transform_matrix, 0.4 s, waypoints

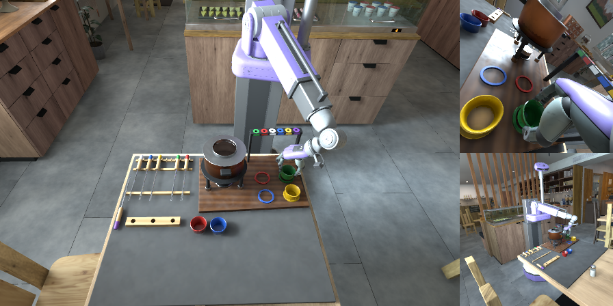R 500 175 73, 1 0 -100, -25 -97 -1, 44, tips 15 14 122, 24 73 123, 6 74 123, -8 28 64, -17 31 57. Base. Camera 1182 55 841, -68 -11 -72, -19 98 3
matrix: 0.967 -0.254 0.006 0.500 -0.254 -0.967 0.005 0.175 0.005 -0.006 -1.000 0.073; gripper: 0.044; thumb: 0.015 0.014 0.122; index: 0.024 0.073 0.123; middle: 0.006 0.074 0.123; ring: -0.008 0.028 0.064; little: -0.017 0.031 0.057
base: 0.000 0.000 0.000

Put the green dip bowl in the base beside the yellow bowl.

matrix: 0.965 -0.262 -0.003 0.499 -0.262 -0.965 0.003 0.173 -0.003 -0.002 -1.000 0.063; gripper: 0.030; thumb: 0.016 0.035 0.118; index: 0.022 0.060 0.121; middle: 0.006 0.065 0.121; ring: -0.008 0.028 0.063; little: -0.017 0.031 0.058
